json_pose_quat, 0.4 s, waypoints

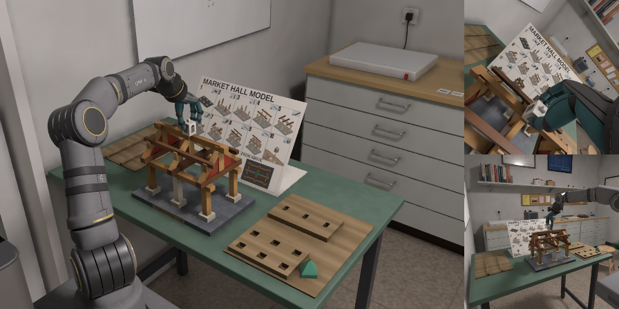R 540 227 257, 1 1 -100, 100 -3 1, 23, tips 12 20 104, 18 56 106, 3 57 105. Base. Camera -317 -604 803, 69 55 -48, 62 -79 0
{"arm": {"position": [0.540, 0.227, 0.257], "rotation": [0.000, -0.716, -0.698, -0.007], "gripper": 0.023, "thumb": [0.012, 0.020, 0.104], "index": [0.018, 0.056, 0.106], "middle": [0.003, 0.057, 0.105]}, "base": [0.000, 0.000, 0.000]}

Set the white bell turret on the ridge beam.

{"arm": {"gripper": 0.026, "thumb": [0.012, 0.019, 0.104], "index": [0.018, 0.058, 0.106], "middle": [0.003, 0.059, 0.105]}}
